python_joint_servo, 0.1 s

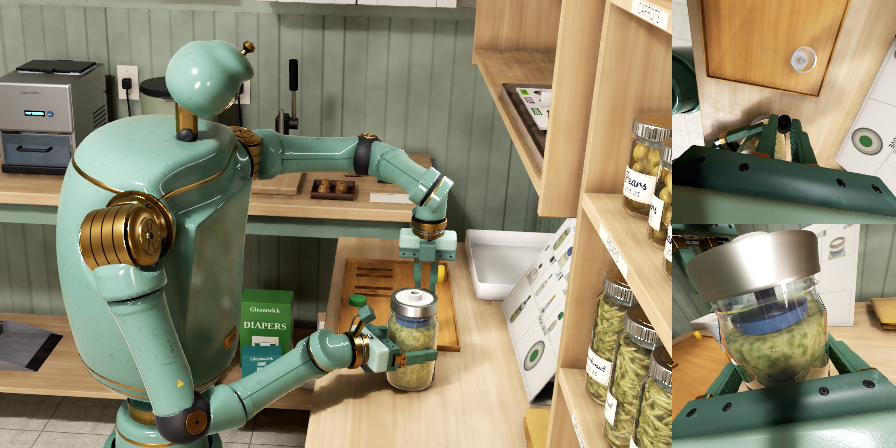R joints 23 5 -56 95 -26 -25 -127, 489 128 79, 75 65 -10, 66 -75 0, 98. L joints 88 48 -82 106 120 -112 13, 484 229 148, 1 -1 -100, 99 16 1, 18. Torso joints 303. Base. Camera 710 -1368 901, -23 90 -36, 96 26 3
right.servo_j([0.404, 0.089, -0.971, 1.659, -0.453, -0.434, -2.216])
right.gripper.move(0.098)
left.servo_j([1.544, 0.845, -1.423, 1.846, 2.102, -1.961, 0.225])
left.gripper.move(0.018)
torso.move(0.303)
base.move(0.000, 0.000, 0.000)

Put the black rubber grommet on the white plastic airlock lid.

right.servo_j([0.406, 0.090, -0.974, 1.661, -0.447, -0.440, -2.217])
right.gripper.move(0.088)
left.servo_j([1.681, 0.775, -1.450, 1.830, 2.257, -2.039, 0.345])
left.gripper.move(0.017)
